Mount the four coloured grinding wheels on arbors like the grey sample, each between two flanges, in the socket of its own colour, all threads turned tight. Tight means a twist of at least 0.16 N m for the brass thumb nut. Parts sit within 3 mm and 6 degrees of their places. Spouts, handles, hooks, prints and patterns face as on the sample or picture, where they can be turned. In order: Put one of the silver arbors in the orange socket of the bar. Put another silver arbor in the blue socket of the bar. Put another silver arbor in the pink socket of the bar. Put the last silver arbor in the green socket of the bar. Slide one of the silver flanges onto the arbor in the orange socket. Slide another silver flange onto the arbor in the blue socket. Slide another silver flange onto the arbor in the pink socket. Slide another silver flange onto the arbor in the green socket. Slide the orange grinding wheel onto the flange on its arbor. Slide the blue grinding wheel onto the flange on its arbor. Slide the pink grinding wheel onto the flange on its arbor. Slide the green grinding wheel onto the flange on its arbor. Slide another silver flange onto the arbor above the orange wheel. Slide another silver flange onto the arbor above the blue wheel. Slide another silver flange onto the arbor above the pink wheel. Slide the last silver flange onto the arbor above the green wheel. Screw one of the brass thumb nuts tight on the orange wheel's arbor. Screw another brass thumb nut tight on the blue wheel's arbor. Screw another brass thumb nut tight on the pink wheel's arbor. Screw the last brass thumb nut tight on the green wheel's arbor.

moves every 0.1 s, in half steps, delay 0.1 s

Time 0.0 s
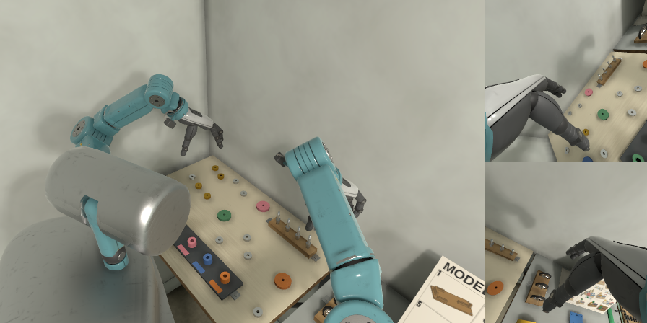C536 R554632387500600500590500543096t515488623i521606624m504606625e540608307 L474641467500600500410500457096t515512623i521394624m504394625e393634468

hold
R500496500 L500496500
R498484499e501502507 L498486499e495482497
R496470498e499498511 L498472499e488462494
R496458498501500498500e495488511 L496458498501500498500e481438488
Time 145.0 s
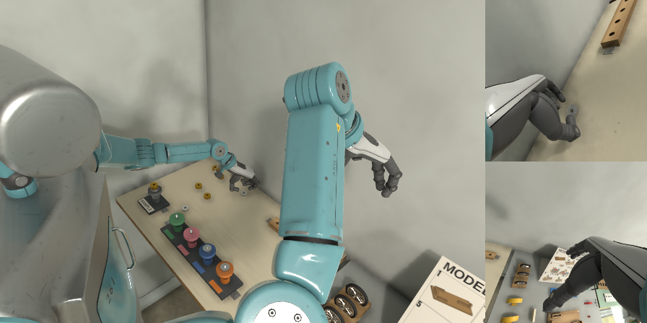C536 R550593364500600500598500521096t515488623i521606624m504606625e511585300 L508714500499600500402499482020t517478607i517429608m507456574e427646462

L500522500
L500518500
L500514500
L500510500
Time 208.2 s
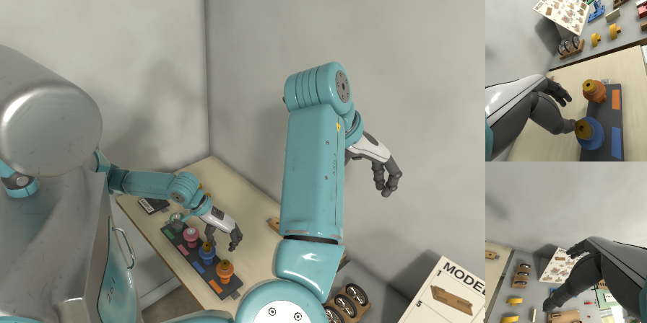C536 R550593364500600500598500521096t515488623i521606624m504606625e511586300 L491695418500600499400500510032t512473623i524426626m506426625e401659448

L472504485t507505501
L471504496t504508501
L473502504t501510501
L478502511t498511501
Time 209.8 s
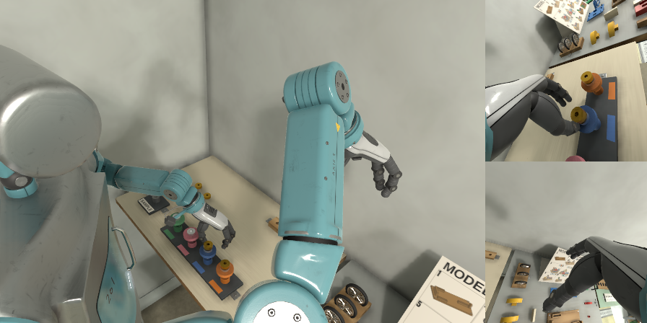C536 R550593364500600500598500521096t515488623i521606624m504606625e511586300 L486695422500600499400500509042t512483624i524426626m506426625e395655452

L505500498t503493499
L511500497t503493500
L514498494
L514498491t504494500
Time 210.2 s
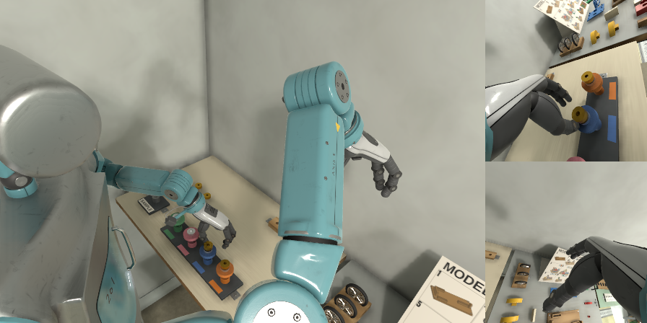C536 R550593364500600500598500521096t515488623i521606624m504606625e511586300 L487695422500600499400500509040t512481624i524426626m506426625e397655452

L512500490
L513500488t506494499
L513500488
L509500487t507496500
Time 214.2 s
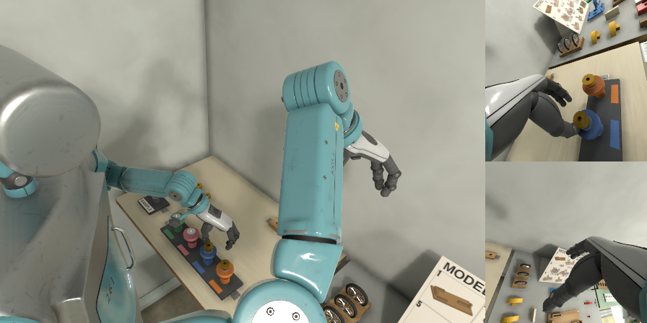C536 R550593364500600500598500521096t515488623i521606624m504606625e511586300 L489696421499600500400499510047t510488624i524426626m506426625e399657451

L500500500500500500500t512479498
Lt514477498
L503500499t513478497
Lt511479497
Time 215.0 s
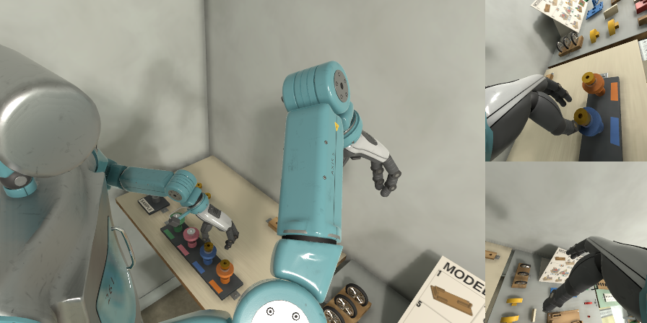C536 R550593364500600500598500521096t515488623i521606624m504606625e511586300 L488696422498600501401498510042t514483624i524426626m506426625e399656452

L511492514
L506488523
L483494520498498499500t499502500
L463498506499498497500t493514503
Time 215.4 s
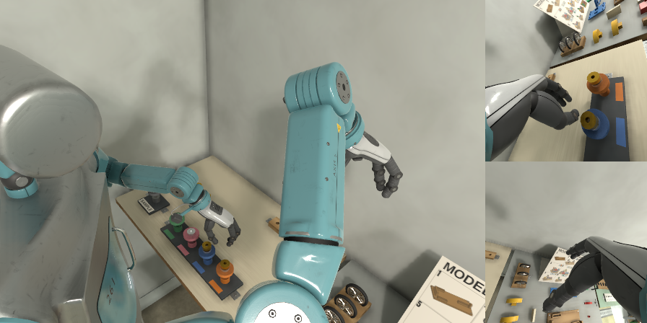C536 R551593364500600500598500521096t515488623i521606624m504606625e511586300 L489694425499600500400499510022t524463621i524426626m506426625e397653455

L456500489t492516503
L463500476500498500500t494512502
L478502468500498500500
L491502469
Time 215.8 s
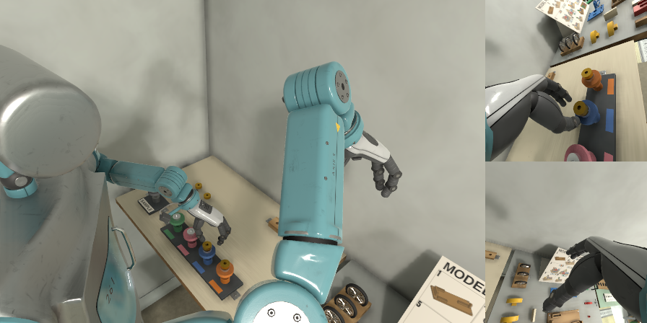C536 R550593364500600500598500521096t515488623i521606624m504606625e511586300 L481694423500600499400500509038t516479624i524426626m506426625e390652453

L498502477498498499500
L500500487
hold
hold
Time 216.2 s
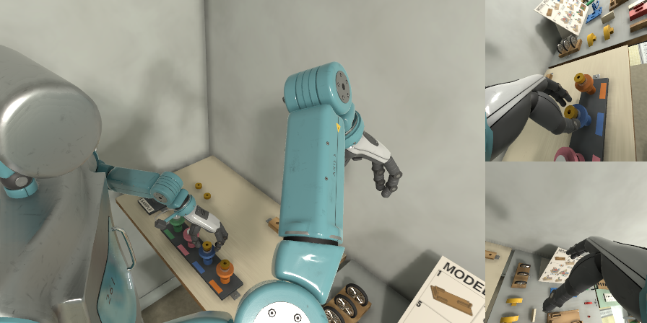C536 R550593364500600500598500521096t515488623i521606624m504606625e511586300 L481694418500600499400501508039t515481624i524426626m506426625e390654451

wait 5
L499500502t500494500i500506500m500504500
L498502504
Lt500494500i500507500m501505500
Lt500495500i500507500m501505500
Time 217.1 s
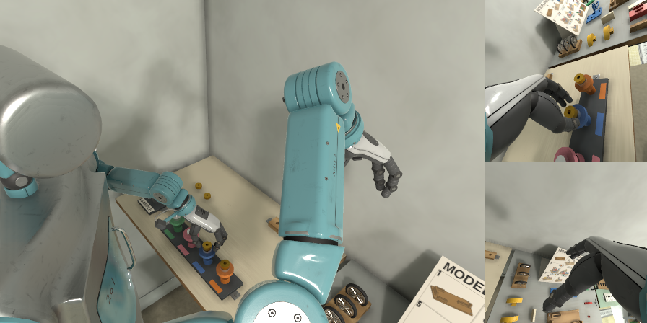C536 R550593364500600500598500521096t515488623i521606624m504606625e511586300 L481695419501600499400501508030t515476625i524431626m506429625e390654451

Lt500496500i500507500m500505500
Lt500496500i500507500m500505500
Lt499500500i500502499m500505500
Lm500505500
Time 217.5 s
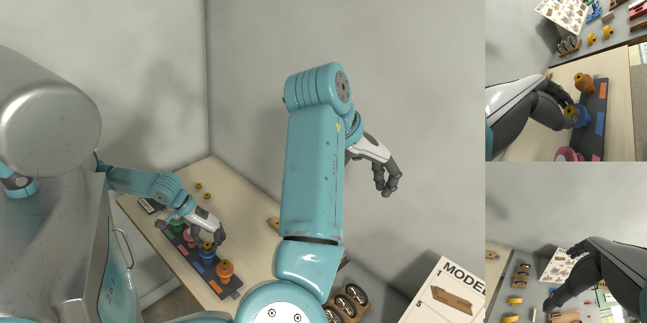C536 R550593364500600500598500521096t515488623i521606624m504606625e511586300 L481695419501600499400501508022t515474625i524437626m507435625e390654451

L500502500t500497499i499504499m499500500
L500506500500502500500t501484496i498509498m500504498
L497508501500516500500t502474492i498514496m499509496
L497508501500532500500t503469489i497516495m500512495
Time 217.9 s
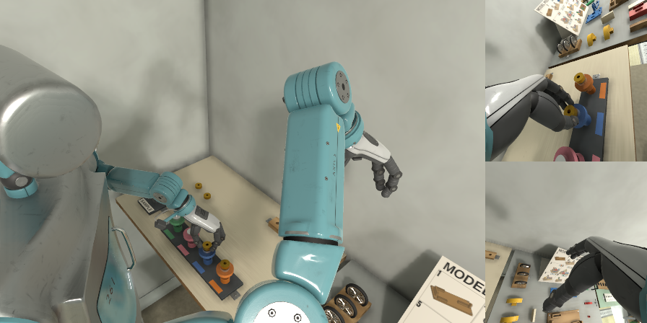C536 R550593364500600500598500521096t515488623i521606624m504606625e511586300 L481695419501600499400501509020t515473624i524438626m506437625e390653452

L499508502500554500500t503468488i497518494m499513494
L500508500500568500500
L501508503500572500500
L501506503500568500500e547452544
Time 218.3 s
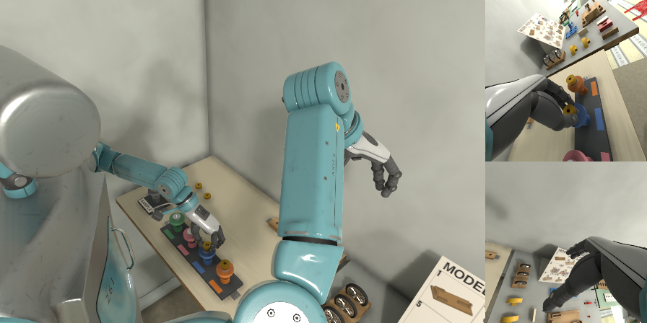C536 R550593364500600500598500521096t515488623i521606624m504606625e511586300 L480695419501600499412501547017t518471624i525440626m505438624e397640466

L500506500500560500500
L500506500500550500500t496470488i496517493m501509496
L498504499499540502500
L498504499499530502500t493471488i496518493
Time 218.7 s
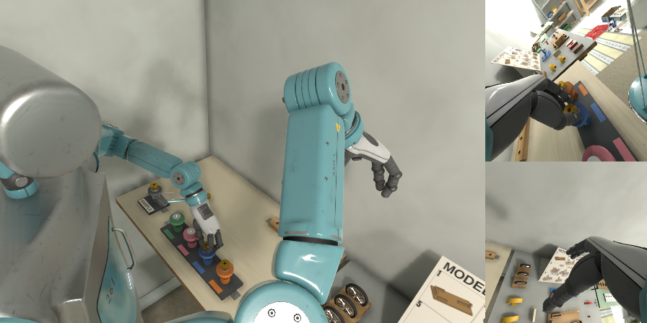C536 R550593364500600500598500521096t515488623i521606624m504606625e511586300 L481695419500600499436501577015t523470624i525439626m505440623e404636469

L499504497500518500500
Lt491471488
hold
hold
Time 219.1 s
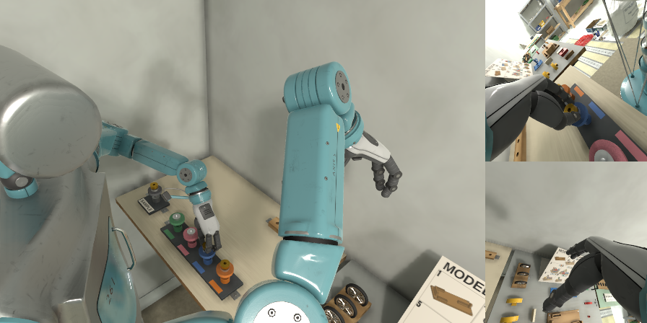C536 R550593364500600500598500521096t515488623i521606624m504606625e511586300 L481695419500600499444501583016t522470624i525439626m505440623e405636469

Lt490471488m501508497
L500500500500500500500
hold
Lt490471488
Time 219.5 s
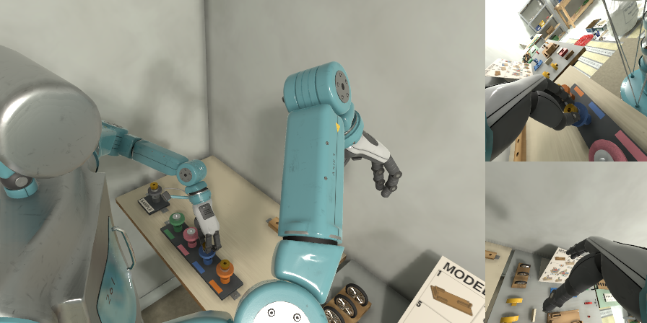C536 R550593364500600500598500521096t515488623i521606624m504606625e511586300 L481695419500600499444501583016t520470624i525439626m505439624e405636469

hold
L500500500500500500500
hold
hold
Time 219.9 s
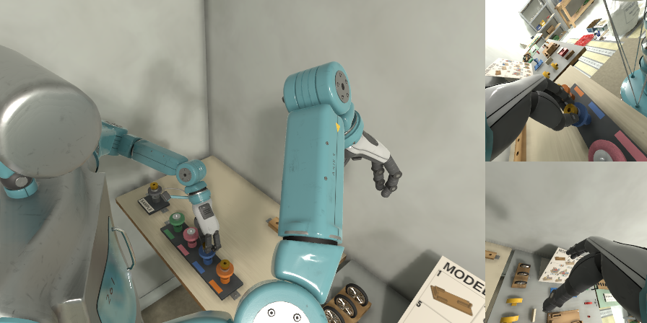C536 R550593364500600500598500521096t515488623i521606624m504606625e511586300 L480695419500600499443501582016t517470624i525439626m505438624e405636470

hold
L502500501500498500500t497473489i496517493
L503504499500478500500t497486496i498508497m500505498
L501506498502452501500t501500500i500499500m500501500
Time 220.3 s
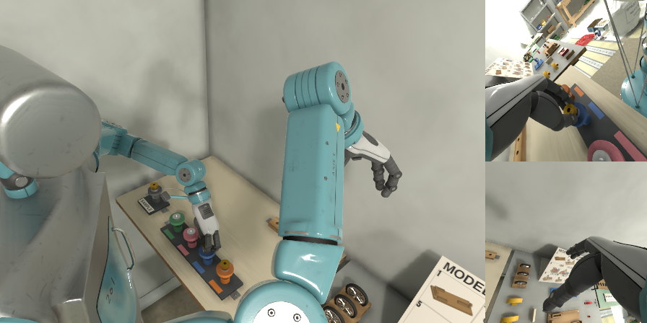C536 R550593364500600500598500521096t515488623i521606624m504606625e511586300 L480695419500600498441501581017t514470624i525439626m506438624e404636469

L500506500502436501500t502500500m500499500
L503504499500436500500t503501500i500497500m500498500e461534471
L511500497500458500500t502501500i500498500m500498500
L518496491t501502500i500497500m500497500
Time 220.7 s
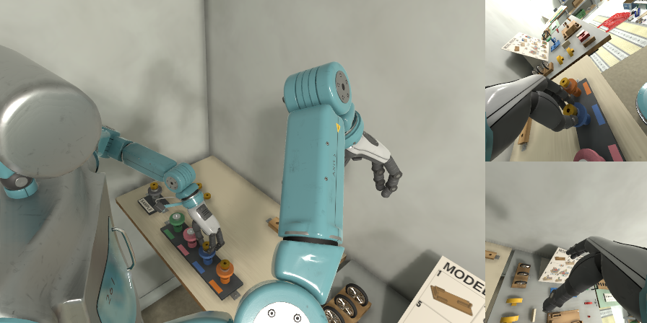C536 R550593364500600500598500521096t515488623i521606624m504606625e511586300 L481696419500600499414501550022t515474625i525437626m505436625e397640465

L515494492t500507499i499489499m500491500
L506496496t500506499
L495496502t499503499i499493500m501494501
L487492507
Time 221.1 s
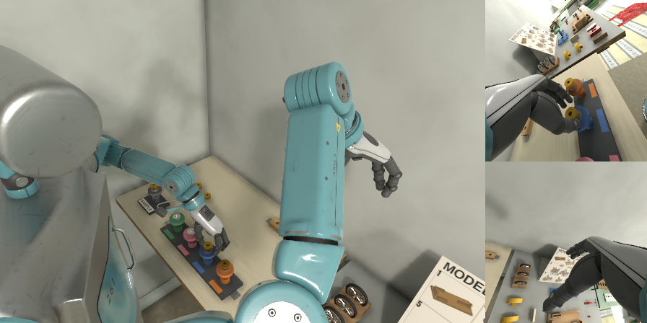C536 R550593364500600500598500521096t515488623i521606624m504606625e511586300 L483695418500600499412500548039t515482624i524427625m505428625e398642465

L487480512500498500500t500499500
L494468521500496500500t500498501i500501500
L495472545500494500500
L493484571500490500500
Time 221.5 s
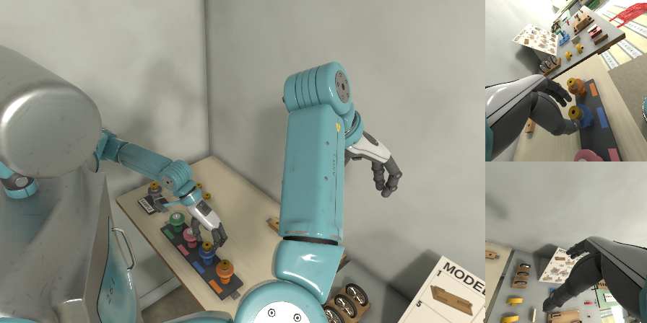C536 R550593364500600500598500521096t515488623i521606624m504606625e511586300 L481690421500600499411501546040t515481624i524426626m506427626e396634469

L490496589500486500500t500499500
L490506598500484500500e477430519
L490514603502484501500e476454508
L490518603502484501500e478476500
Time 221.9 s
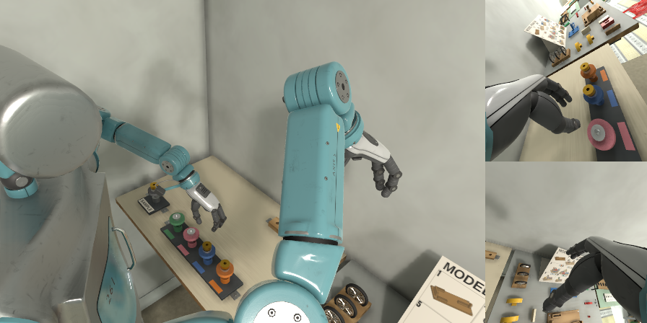C536 R550593364500600500598500521096t515488623i521606624m504606625e511586300 L479690440500600499407501537038t515480625i524427626m506427626e391620473

L488520602500484500500
L489522600500484500500
L489526600502484501500
L489528600502484501500
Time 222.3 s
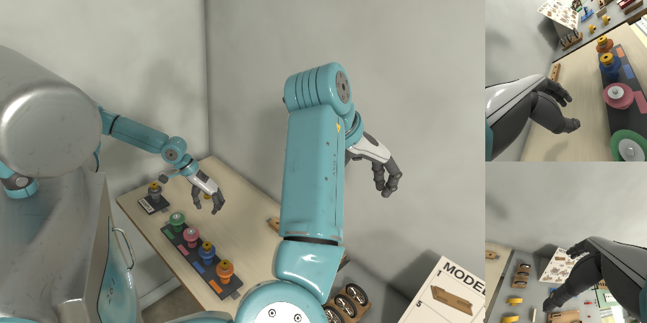C536 R550593364500600500598500521096t515488623i521606624m504606625e511586300 L477694461500600499403501526038t515480625i524427626m506427626e388618473

L490530598502484501500
L491534597502486501500
L491536592500486500500
L490536585500486500500
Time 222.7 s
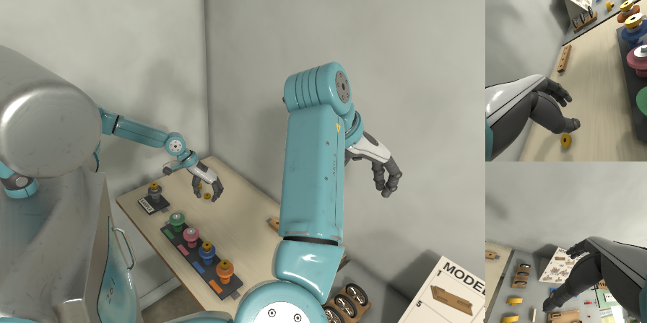C536 R550593364500600500598500521096t515488623i521606624m504606625e511586300 L475701482500600499401500516038t515480625i524427626m506427626e390622472

L493534566502490501500
L496530543502494501500
L498518521
L499506506
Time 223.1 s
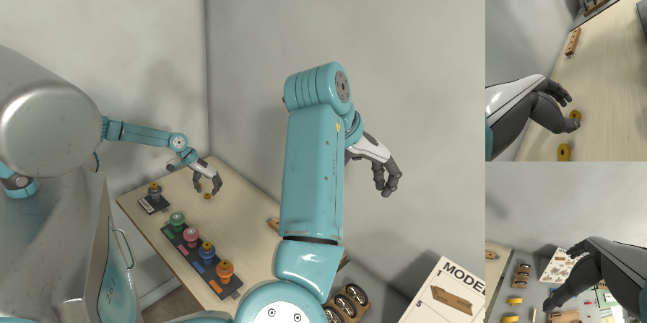C536 R550593364500600500598500521096t515488623i521606624m504606625e511586300 L474707494500600499400500509038t515480625i524427626m506427626e393629470

hold
hold
hold
hold
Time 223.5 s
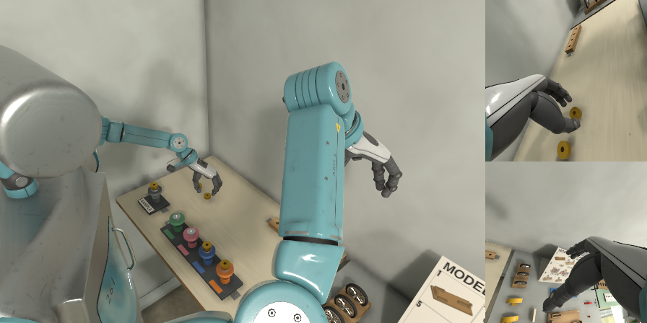C536 R550593364500600500598500521096t515488623i521606624m504606625e511586300 L474707494500600499400500509038t515480625i524427626m506427626e393629470

Le495522488
Le491548473
Le492564462
Le499566459
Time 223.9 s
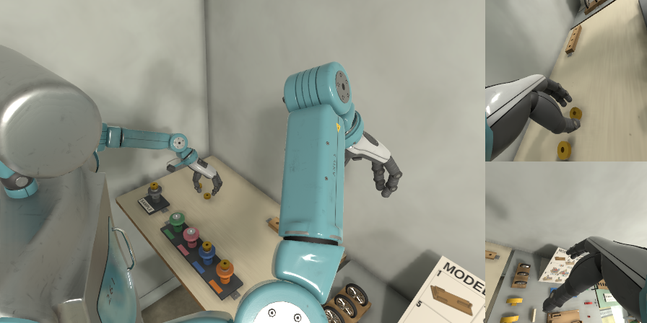C536 R550593364500600500598500521096t515488623i521606624m504606625e511586300 L474707494500600499400500509038t515480625i524427626m506427626e391637466

Le507566456
Le514564455
Le521562455
Le525552459
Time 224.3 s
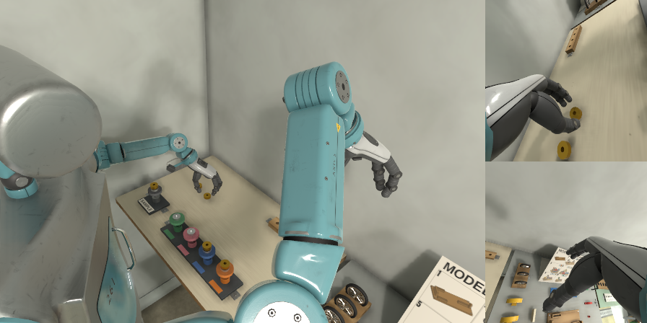C536 R550593364500600500598500521096t515488623i521606624m504606625e511586300 L474707494500600499400500509038t515480625i524427626m506427626e394650457

hold
hold
hold
L500510500500498500500
L502520501
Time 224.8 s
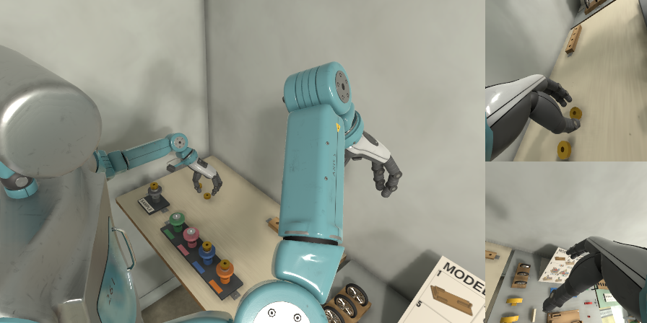C536 R550593364500600500598500521096t515488623i521606624m504606625e511586300 L474708494500600500400500509038t515480625i524427626m506427626e396654454

L502524501500498500500
L502522501
L500518500
L500512500
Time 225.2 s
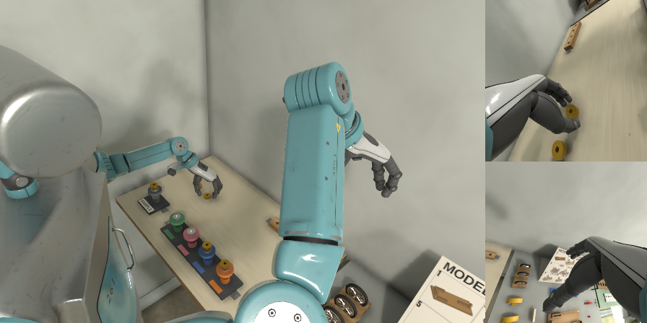C536 R550593364500600500598500521096t515488623i521606624m504606625e511586300 L474712494500600499400500508038t515480625i524427626m506427626e398655453

hold
L500502500
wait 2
Lt500494500i500506500m500505500
hold
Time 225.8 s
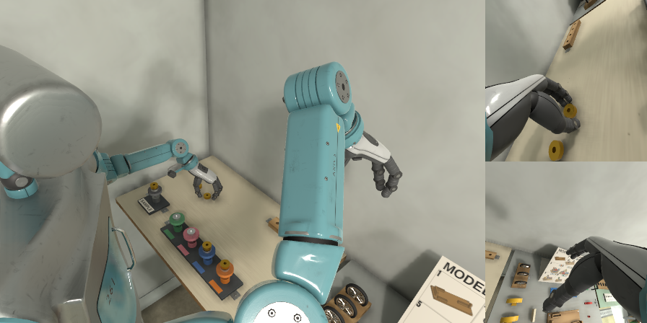C536 R550593364500600500598500521096t515488623i521606624m504606625e511586300 L474713494500600500400500508038t515480625i524427626m506427625e398655453

Lt500494500i500506500m500505500
Lt500494500i500507500m500505500
Lt500494500i500507500m500505500
Lt500494500i500507500m500506500
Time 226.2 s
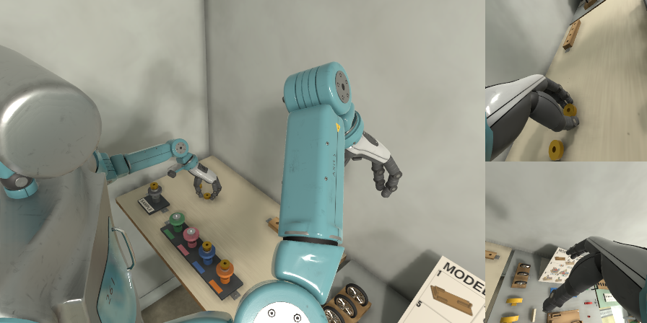C536 R550593364500600500598500521096t515488623i521606624m504606625e511586300 L474713494500600500400500508024t515474625i524435626m506434626e398655453

Lt500499499i499502499m500506499
Lt500494498i499504499m500502499
Lt501489497i499505498m500502498
L498500499t501484496i499508498m500504498
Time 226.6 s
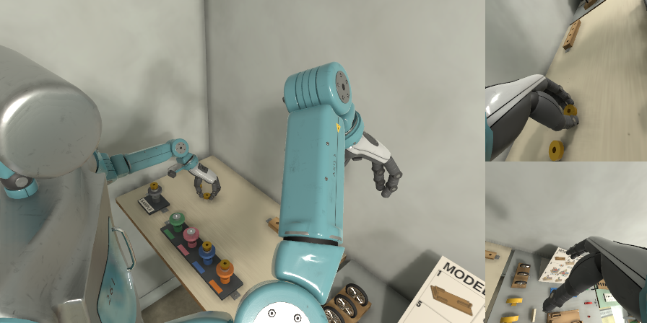C536 R550593364500600500598500521096t515488623i521606624m504606625e511586300 L474713494500600500400500508021t515473625i524437626m506437626e398655453

L498486490t501484496m500506498
L497470476
L495458453t502490498i499506498m499505498
L491456426e452506471
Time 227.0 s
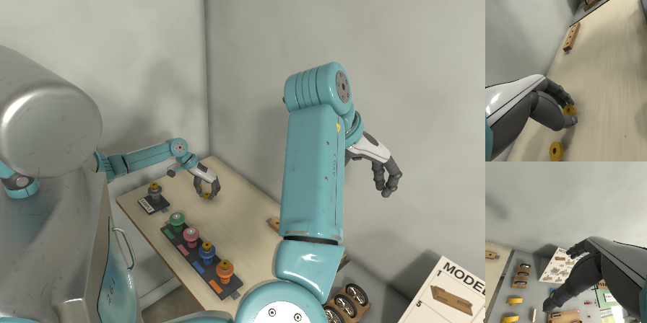C536 R550593364500600500598500521096t515488623i521606624m504606625e511586300 L473709491500600500400500508019t514471624i524438626m507436626e393655451

L488454409t502489497e450510461
L488456401500500500500t502487497m500505498
L488460400t502486496i498507498m500506498
L489462395t502486496
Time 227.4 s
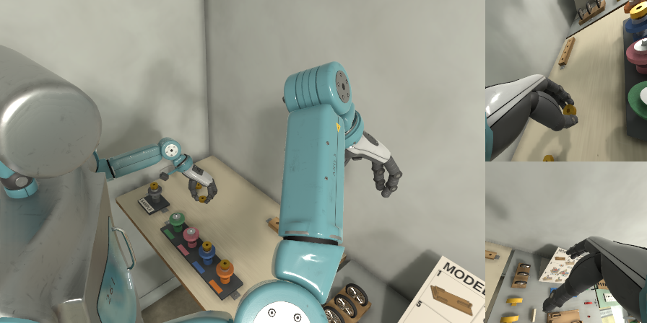C536 R550593364500600500598500521096t515488623i521606624m504606625e511586300 L471700472500600500400500507019t515472625i524438626m506436625e383656443

L489464395
L489468395
L488474397
L488480404e482514452
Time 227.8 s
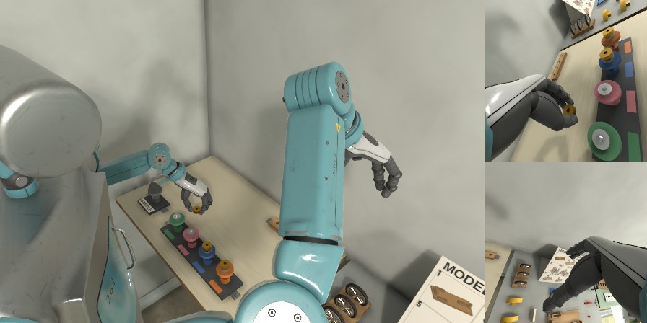C536 R550593364500600500598500521096t515488623i521606624m504606625e511586300 L468693450500600500400500507019t515471624i524438626m506436625e376658435

L492492424
L494502445
L497504471
Lt502490498i499506498m500505498
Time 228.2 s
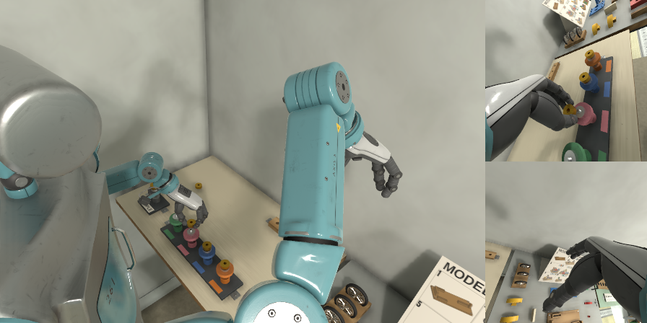C536 R550593364500600500598500521096t515488623i521606624m504606625e511586300 L466692436500600500400500507019t515471624i524438626m506436625e374660428

L500500500
hold
hold
L500502500
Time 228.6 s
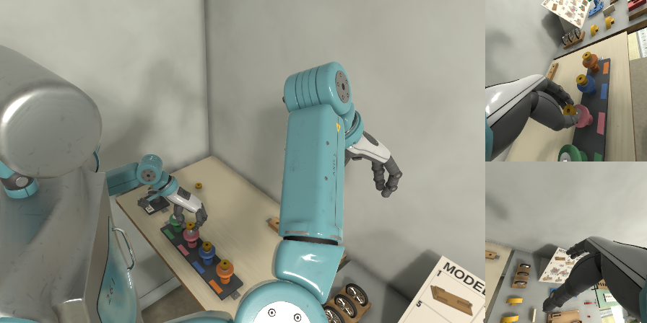C536 R550593364500600500598500521096t515488623i521606624m504606625e511586300 L466692435500600500400500508020t515472625i524438626m506436625e374660428

L501502498
L501504498
L501506498
L500510500
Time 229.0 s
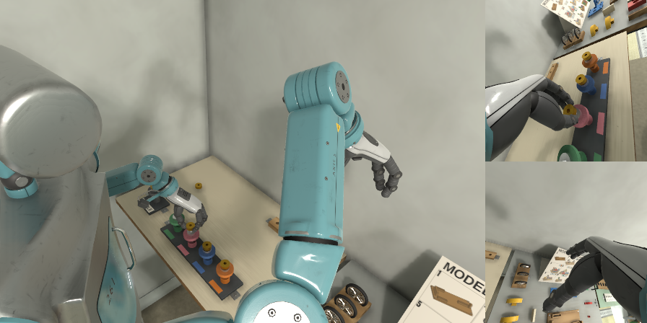C536 R550593364500600500598500521096t515488623i521606624m504606625e511586300 L466692435500600500400500508020t515472625i524438626m506436625e374660427

L500510500
L500508500
hold
hold
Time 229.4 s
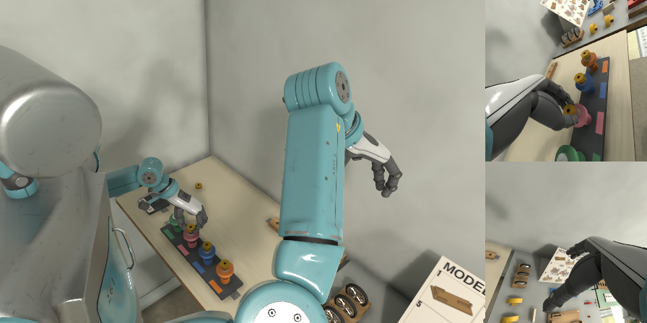C536 R550593364500600500598500521096t515488623i521606624m504606625e511586300 L467694435500600500400500508020t515472625i524438626m506436625e374660427

L498502499500538500500
L500502500500578500500e512458600
L501502503500596500500
L501502503500590500500t501487496i499507498
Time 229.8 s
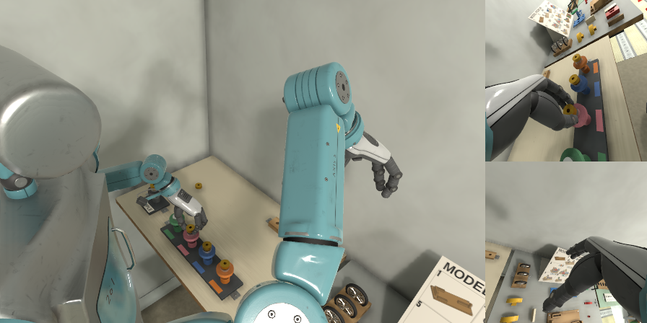C536 R550593364500600500598500521096t515488623i521606624m504606625e511586300 L466694435500600500409500541020t516472625i524438626m506436625e377653443

L500500500500558500500t501486496m500505498
L500500500498524499500t501485496i499508498
Lm500506498
Lt500490498i499505499m500504499
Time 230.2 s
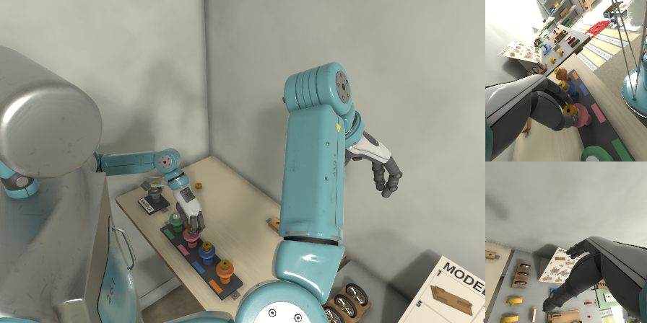C536 R550593364500600500598500521096t515488623i521606624m504606625e511586300 L466694435500600500428500570019t516472625i524438626m506436625e381649450

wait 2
L501502498t500492498i499504499m500503499
L505502496t500497500i500501500m500501500
L505502494t500501500i500499500m500499500
L508502493t500501500i500498500m500498500
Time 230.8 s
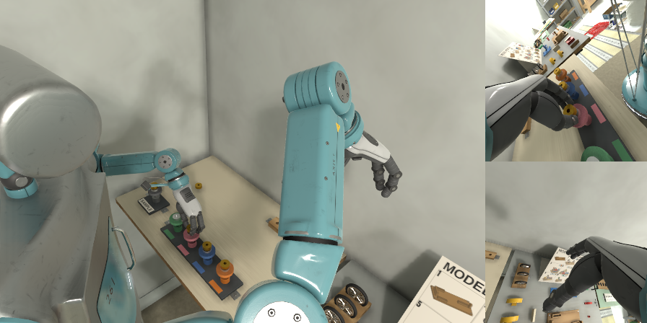C536 R550593364500600500598500521096t515488623i521606624m504606625e511586300 L467694435500600500428500570021t515474625i524438626m507437625e381650451

L509502491t500501499i500497500m500497500
L511500492500498500500t500500499i500497500m500497500
L516500499500486500500t500501499i500493500m500494500
L523502507500474500500t500503499i500490500m500492500
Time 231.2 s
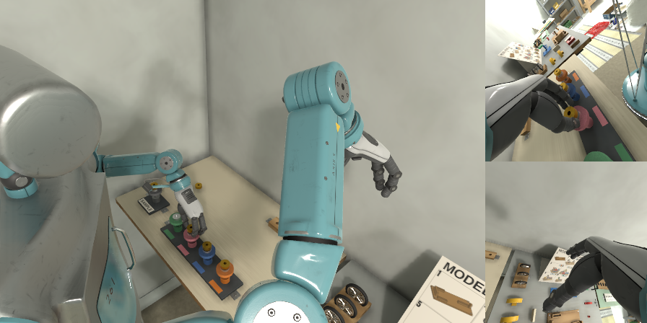C536 R550593364500600500598500521096t515488623i521606624m504606625e511586300 L468694434500600500427500569031t515480625i524435626m507433625e382651450

L528500507500468500500e507524477
L529500506501466498500
L527500500501466498500t499496499
L524500497500466500500
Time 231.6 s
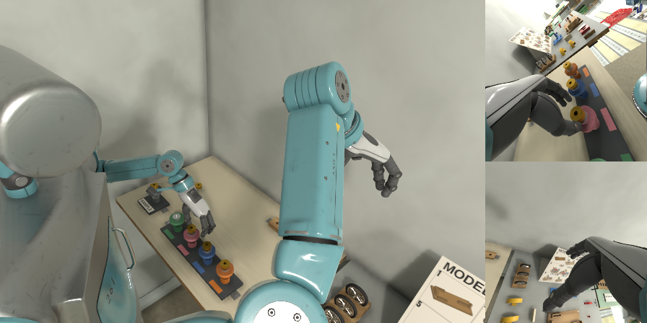C536 R550593364500600500598500521096t515488623i521606624m504606625e511586300 L473694435500600500414499551045t515486624i524425626m507426625e384655446

L521498490498466499500t501494500
L519498485499466497500t502492500
L508500480501466498500t505491500
L498500479500466500500t507492500
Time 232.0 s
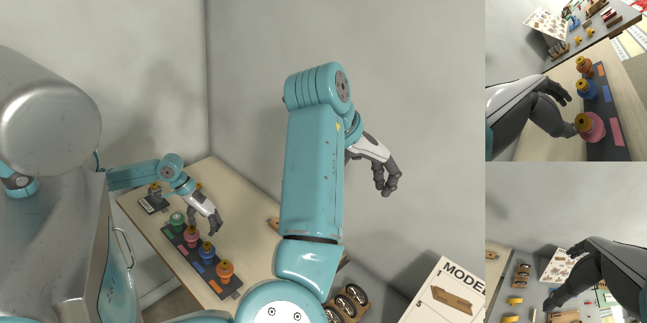C536 R550593364500600500598500521096t515488623i521606624m504606625e511586300 L477694434500600500404500529043t509484624i524425626m507426625e385660439

L486500484497468501500t509495500
L477502488499472502500t510500501
L473504495500482500500t507505501
L472504502t504509502
